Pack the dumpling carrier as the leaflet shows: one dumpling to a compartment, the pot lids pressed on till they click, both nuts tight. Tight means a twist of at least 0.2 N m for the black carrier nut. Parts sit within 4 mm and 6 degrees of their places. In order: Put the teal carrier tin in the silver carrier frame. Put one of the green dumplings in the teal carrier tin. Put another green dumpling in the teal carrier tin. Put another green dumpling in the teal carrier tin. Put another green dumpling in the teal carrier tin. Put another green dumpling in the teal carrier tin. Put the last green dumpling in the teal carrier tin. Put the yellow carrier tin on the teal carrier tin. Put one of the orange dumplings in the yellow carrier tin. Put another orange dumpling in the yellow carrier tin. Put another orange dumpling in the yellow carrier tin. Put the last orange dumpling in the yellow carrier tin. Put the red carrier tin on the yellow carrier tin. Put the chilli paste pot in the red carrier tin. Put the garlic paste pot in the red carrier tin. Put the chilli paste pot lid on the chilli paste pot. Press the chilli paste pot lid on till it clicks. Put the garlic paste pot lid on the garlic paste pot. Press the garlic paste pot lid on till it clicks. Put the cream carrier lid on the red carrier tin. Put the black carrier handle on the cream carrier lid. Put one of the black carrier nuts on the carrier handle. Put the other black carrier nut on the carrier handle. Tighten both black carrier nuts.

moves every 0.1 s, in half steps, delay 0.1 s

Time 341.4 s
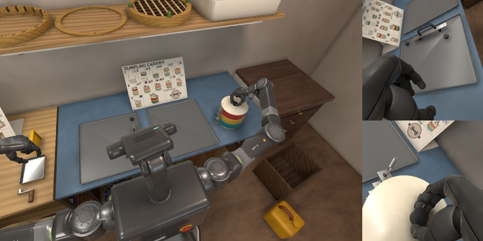C551 R597706451497600497426500567022t515527624i525565625m506564625r490543556l478542551e609668364 L355680336500600500424500434019t515477624i515430625m506456574r490460566l478460559e357665259

Rt500491500i500507500m500509500r500500504l500498503
Rt500492500i499506500m500506500r500499503l501498506
Rt500497500r500498506l500499504
Rt500501500l500500502
Rr500499505l500500502
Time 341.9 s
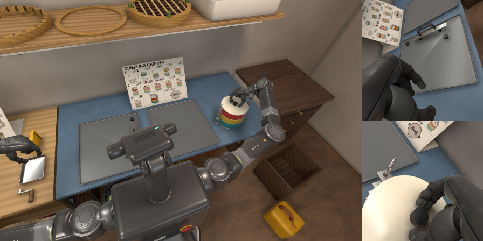C551 R597706451497600497426500567039t514518624i524573625m506573625r490541561l478540556e609668364 L355680336500600500424500434019t515477624i515430625m506456574r490460566l478460559e357665259

Rr500500502
Rr500500502
Rl501500501
hold
R498484500
R498462500l500499501
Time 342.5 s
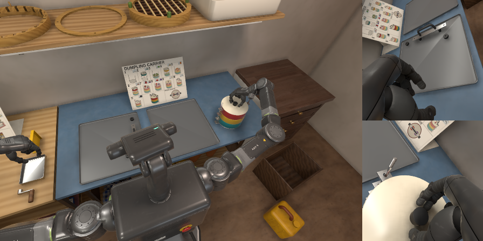C551 R597706451497600497426500567038t515520624i524573625m506573625r490540566l479540559e609668364 L355680336500600500424500434019t515477624i515430625m506456574r490460566l478460559e357665259

R498432502
R498412500
R498412500
R498424498
R498450500500500500500
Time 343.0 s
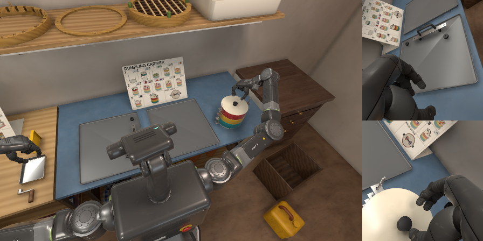C551 R597689451496600497426499567038t515520624i524573625m506573625r490540566l479539559e606665367 L355680336500600500424500434019t515477624i515430625m506456574r490460566l478460559e357665259

R500476500
R500494500
hold
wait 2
Rt500496501i500506501m500503501r500500501
Rt500486502i499514502m499512502r499499515l501498506
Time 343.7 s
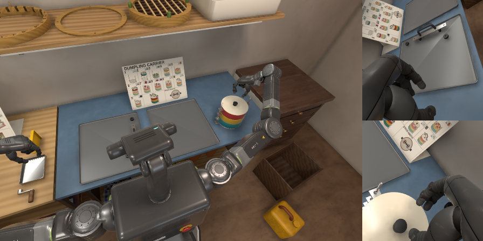C551 R597684451496600497426499567038t515520624i524573625m506573625r490540566l479539559e605663369 L355680336500600500424500434019t515477624i515430625m506456574r490460566l478460559e357665259

Rt500475500i498525500m499522501r497515543l501502529
Rt501474498i498523499m498526500r497543553l497528547
Rt501481497i498514498m498521498r498566536l491557538
Ri499508498l492556514
Rt500497499l496539494
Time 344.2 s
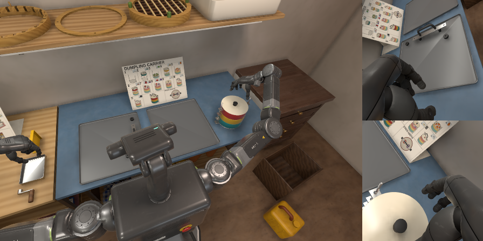C551 R597684451496600497426499567096t515489623i521603625m504604626r487592624l473579611e605663369 L355680336500600500424500434019t515477624i515430625m506456574r490460566l478460559e357665259

Rr500508498l501513494
R492500497500498500500t500503501i500497501m500496500r500498499l501494502
R465506489500494500500t500508501i500491501m500490500r500491500l501489504
R429516479500486500500t500514501i500488500m500487500r500488500l500488503
R394526466502478498500t500513500i500489499m500487500r500488500l499490500
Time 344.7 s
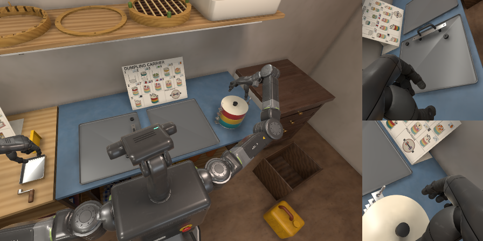C551 R593685450497600497424499565090t515494624i521598626m504599625r488599622l473587610e606663368 L355680336500600500424500434019t515477624i515430625m506456574r490460566l478460559e357665259

R371530458502474500500t499512500i500490500m500487501r500488500
R357534455502472500500t500512500i500488500m500488500r500488500
R355534455500472500500t500513500i500487500m500488500r500488500l500501499e504502496
R357534455500472500500t500505500i500498500m500500499r500495500l500504500
R355534455500472502500t500511499i500496500m500498500r500496500l500501500
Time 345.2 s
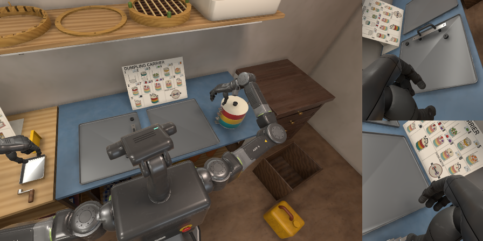C551 R561694440499600498412500547050t515514624i521579625m504579625r488580622l472579609e609666363 L355680336500600500424500434019t515477624i515430625m506456574r490460566l478460559e357665259

R355536455500472502500t500502500m500497500r500498500l500499500
R357536455502472500500t500503500m500498500
R357534455502470500500t501510498i500492499m500495499
R359534458502472500500t500502500i500499500m500499500e454514551
R357534457500472502500t500497500m500499500e444512558
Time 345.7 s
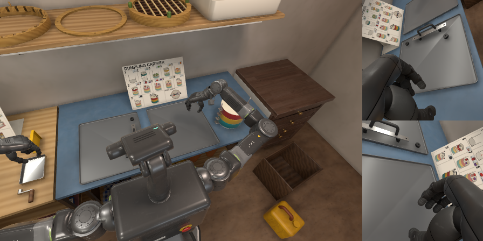C551 R526702429500600498403500525037t516523623i521573625m504577625r488577622l472579609e603669370 L355680336500600500424500434019t515477624i515430625m506456574r490460566l478460559e357665259

R359536456500472502500t499493501e433512561
R359536456500472500500e423520563
R359534456502472500500i500501500e413518562
R359536454502472500500e403520559
R361534456502472502500e394520554
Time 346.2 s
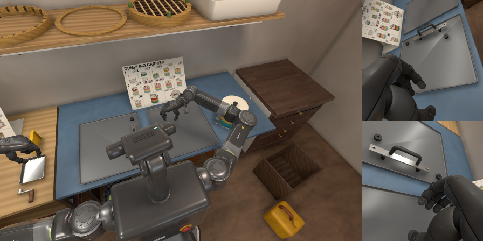C551 R491712418500600498400500501044t515517624i521576625m504577625r488577622l472579609e586673385 L355680336500600500424500434019t515477624i515430625m506456574r490460566l478460559e357665259

R359534454502472502500e388520548
R359534456502472502500e379520541
R363534456502472502500e373520531
R371532458502474502500e374520521
R392526464502478502500
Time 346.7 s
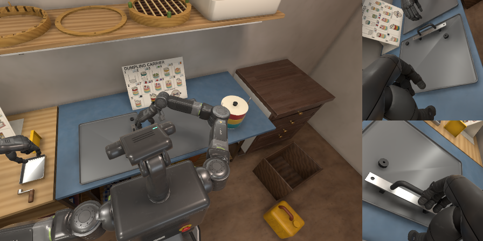C551 R456720407500600499403500477044t515517624i521576625m504577625r488577622l472579609e557677397 L354680336500600500424500434019t515477624i515430625m506456574r490460566l478460559e357665259

R420520472502484500500
R459508485
hold
R504498500500500502500
hold
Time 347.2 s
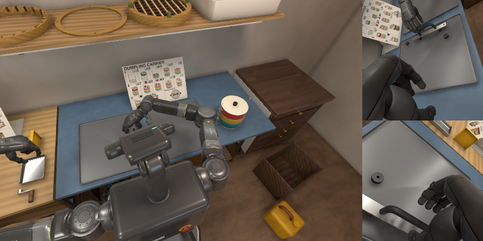C551 R442724403500600500405500468044t515517624i521576625m504577625r488577622l472579609e540680398 L354680336500600500424500434019t515477624i515430625m506456574r490460566l478460559e357664259

hold
hold
hold
hold
R504496498
hold
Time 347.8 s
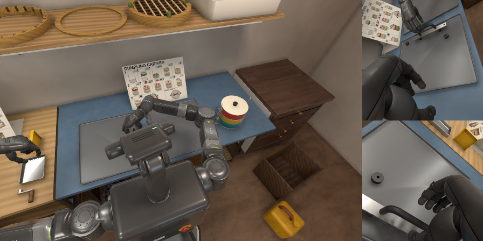C551 R442724403500600500405500468044t515517624i521576625m504577625r488577622l472579609e540680398 L354680336500600500425500434019t515477624i515430625m506456574r490460566l478460559e357664259

hold
hold
R504522498
R504546498
R504564500500498500500
R502560500
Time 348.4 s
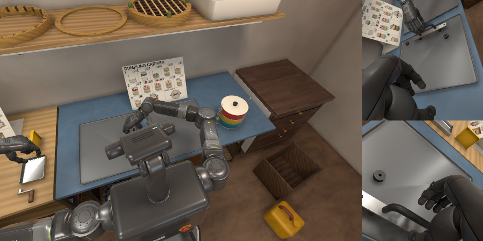C551 R443728402500600500405500468044t515517624i521576625m504577625r488577622l472579609e541683397 L354680336500600500424500434019t515477624i515430625m506456574r490460566l478460559e357664259

R502550498
R502536498e498512498
R502518498
hold
hold
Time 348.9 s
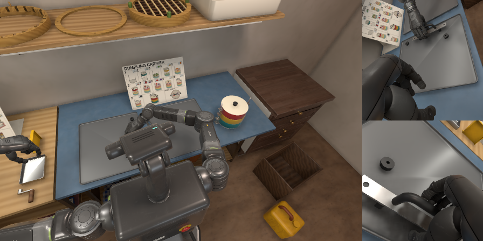C551 R443739403500600500406500467044t515517624i521576625m504577625r488577622l472579609e540688396 L354680336500600500425500434019t515477624i515430625m506456574r490460566l478460559e357665259

hold
Rt500505500i500495500m500496500r500495500l500496500
hold
Rt500505500i500495500m500496500r500495500l500496500
Rt500504500i500495500m500496500r500495500l500495500
Rt500504500i500495500m500496500r500495500
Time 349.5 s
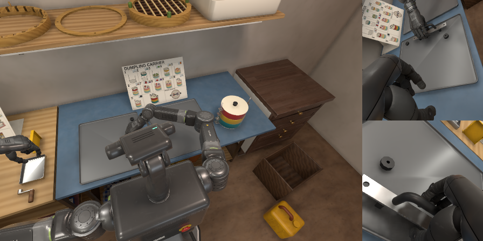C551 R443740402500600500406500467035t515522624i521571625m504572625r488572622l472575609e540688396 L354680336500600500424500434019t515477624i515430625m506456574r490460566l478460559e357665259

Rt500504500i500495500m500496500r500495500l500495500
Rt500504500i500495500m500496500r500495500l500495500
Rt500504500i500495500m500496500r500495500l500495500
Rt500504500i500495500m500496500r500495500l500494500
Rt500499500i500501500m500496501r500495500l500494500
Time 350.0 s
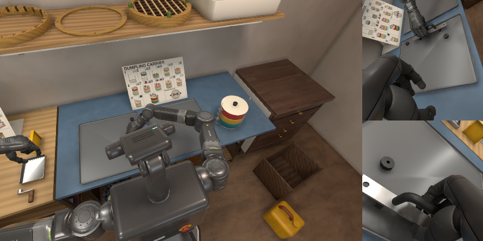C551 R443740402500600500406500467023t515527624i521564626m504566625r488564622l472566609e540688396 L354680336500600500424500434019t515477624i515430625m506456574r490460566l478460559e357665259

Ri500501500m500496501r500500499l500494500
Rm500495500r500501499l501494500
Rt500501500l501494500
Rt501509498i500495499m500498499l500499500
Rt501517495i500491497m500497498r500499500l500502500
